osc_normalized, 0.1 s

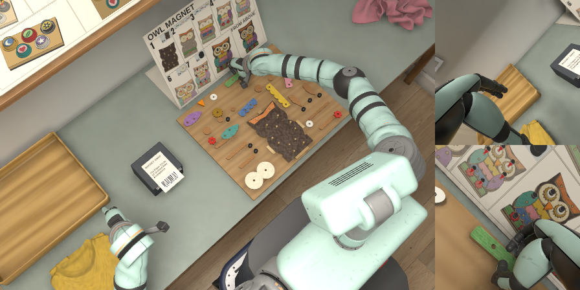R 632 -292 9, -7 0 -100, 100 -1 -7, 8, tips 14 24 90, 15 53 91, 5 37 60. L 400 335 291, 0 0 -100, -100 0 0, 81, tips 13 10 103, 18 -89 104, 3 -90 105. Base. Camera 76 344 1431, 27 -27 -93, -67 -74 2

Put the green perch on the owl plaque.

[0.000, -0.002, 0.021, 0.000, 0.000, 0.000, 0.89, 0.000, 0.000, 0.000, 0.000, 0.000, 0.000, 0.000, 0.000, 0.000, 0.000, 0.000, 0.000, 0.000, 0.000, 0.000, -1.00, 0.000, 0.000, 0.000, 0.000, 0.000, 0.000, 0.000, 0.000, 0.000, 0.000, 0.000, 0.000]
